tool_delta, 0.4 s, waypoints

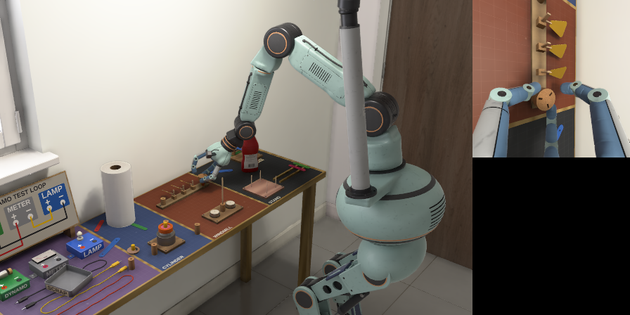R -128 967 1932, -64 77 4, -33 -32 89, 38, tips 0 -28 146, 22 12 145, -24 14 146. Camera 1021, 0 42 91, 100 0 0

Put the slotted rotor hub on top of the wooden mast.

R507504491500500500475t500509498i492495497m510492497
